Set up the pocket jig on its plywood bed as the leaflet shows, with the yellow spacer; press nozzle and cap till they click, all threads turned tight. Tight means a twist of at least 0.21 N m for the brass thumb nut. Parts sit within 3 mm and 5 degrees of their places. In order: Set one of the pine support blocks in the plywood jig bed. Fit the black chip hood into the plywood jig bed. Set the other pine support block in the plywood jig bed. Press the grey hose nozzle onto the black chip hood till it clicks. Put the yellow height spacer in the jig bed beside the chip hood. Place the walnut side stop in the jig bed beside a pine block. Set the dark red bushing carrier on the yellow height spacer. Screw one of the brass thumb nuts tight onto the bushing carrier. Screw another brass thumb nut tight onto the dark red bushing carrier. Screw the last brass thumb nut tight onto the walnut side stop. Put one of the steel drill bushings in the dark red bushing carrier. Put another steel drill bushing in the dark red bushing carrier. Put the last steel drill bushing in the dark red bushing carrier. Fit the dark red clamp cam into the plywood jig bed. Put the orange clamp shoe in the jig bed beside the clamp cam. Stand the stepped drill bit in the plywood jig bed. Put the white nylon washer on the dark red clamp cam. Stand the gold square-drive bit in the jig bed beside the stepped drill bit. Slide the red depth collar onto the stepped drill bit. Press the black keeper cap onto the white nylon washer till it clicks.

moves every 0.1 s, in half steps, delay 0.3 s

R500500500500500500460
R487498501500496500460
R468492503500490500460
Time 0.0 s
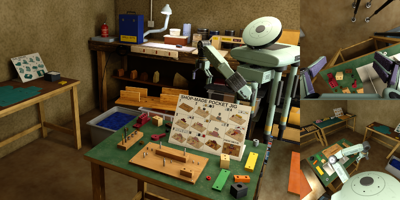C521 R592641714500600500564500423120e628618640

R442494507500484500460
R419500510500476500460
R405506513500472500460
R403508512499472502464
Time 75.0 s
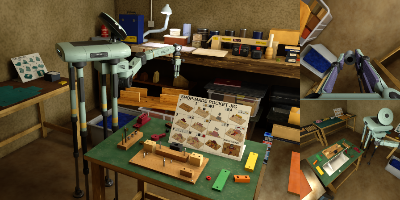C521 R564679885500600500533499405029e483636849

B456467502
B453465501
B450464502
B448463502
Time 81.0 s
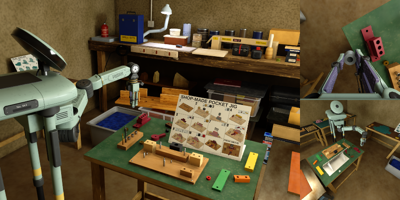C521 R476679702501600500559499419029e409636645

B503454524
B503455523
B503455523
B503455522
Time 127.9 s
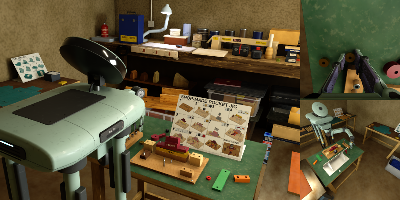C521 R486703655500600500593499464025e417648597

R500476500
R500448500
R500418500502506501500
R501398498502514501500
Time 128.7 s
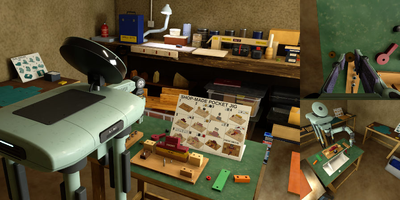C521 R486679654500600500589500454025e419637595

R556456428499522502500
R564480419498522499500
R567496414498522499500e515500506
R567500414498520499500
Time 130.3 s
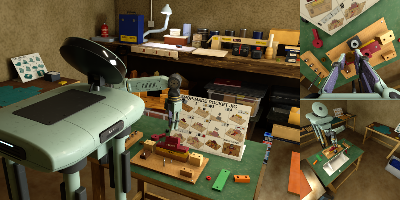C521 R539665586500600500545500411025e450622600

R546544440499518497500
R526558466499516497500e532530512
R506550487e510532513
R494536499498504499500e491520509
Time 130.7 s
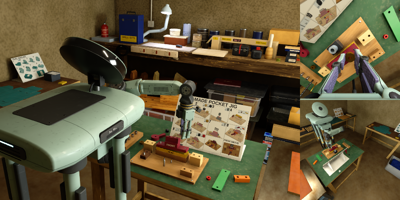C521 R551673570500600500531500405025e465622600

R492518503e491510505
R497506503500500500500
hold
hold
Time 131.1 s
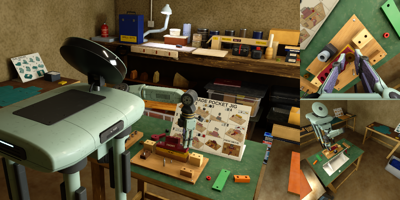C521 R550679570500600499528499404025e466627602

R497502501
R497506501
R497506501
R497504501502500501500
hold
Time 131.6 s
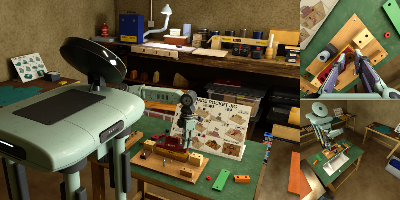C521 R550680570500600500528500404025e465627602

R500502500
R500504500
R500504500
R500504500
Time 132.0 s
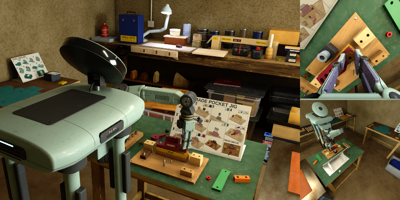C521 R549681570500600500528500404025e465627602

R500506500
R500510500
R500516500
hold
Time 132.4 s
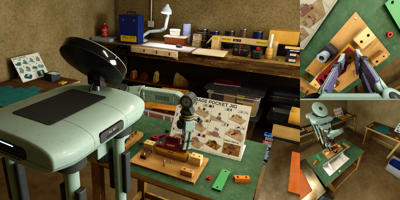C521 R549681570500600500528500404025e465627602

hold
R500502500
hold
hold
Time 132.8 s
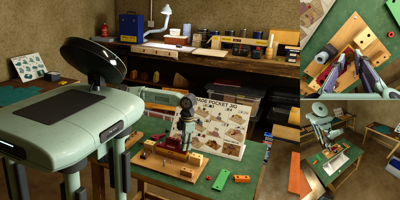C521 R549683570500600500528500404025e465628602

R500502500500508500500
R502502501500522500500
R502502501500556500500
R502502501500590500500
R502502501500608500500
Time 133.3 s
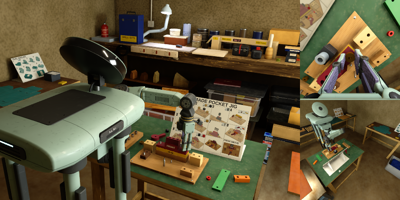C521 R549683570500600500521500402025e466629603

R502502501500610500500
R502502501500612500500
R502502501500606500510e501508503
R500502500500562500508
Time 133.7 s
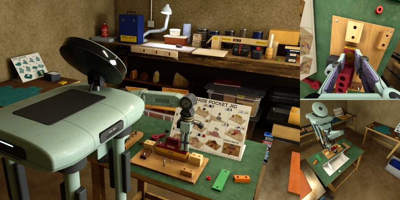C521 R549683570500600500441500419025e467636605

R500502500500514500500
R500500500500460500500
R500500500500420500500
R500500500500402500500
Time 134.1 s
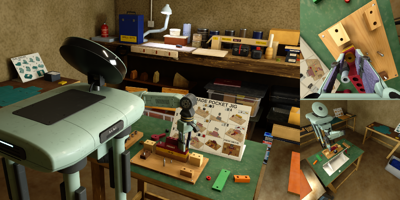C521 R549684570500600500419500442033e468637605

R502500501500400500500
R500500500500400500500
R500498500501400498500e495490496
R500498500500402500500
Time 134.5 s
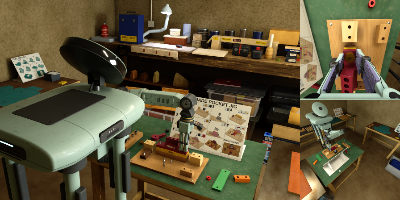C521 R550684570500600500468500405033e466630603

R500500500500402500500e501506503
R500500500500400500500e499502502
R500502500500400500500e499504502
R499500502500398500500e500500500
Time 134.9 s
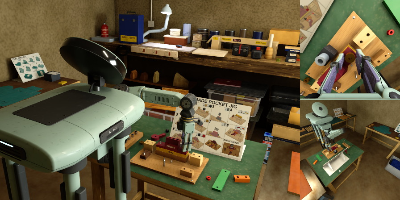C521 R550683570500600500549500413033e466628602

R500500500500398500500e501508503
R500500500500398500500e501506503
R500500500500400500500e498496499
R500500500500400500500e500500500
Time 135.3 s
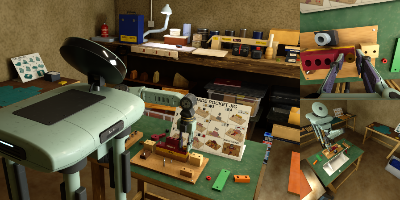C521 R550684570500600500595500470033e466629603

R500500500500398500500e499494497
R500500500500398500500
R500500500500406500485
R500500500500444500500
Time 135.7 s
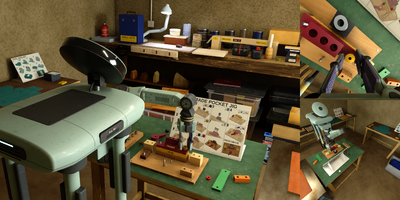C521 R550684570500600500590500543033e465628603

R500500500500488500500
R500500500500540500500
R502500501500580500500e506538516
R502500501500598500500
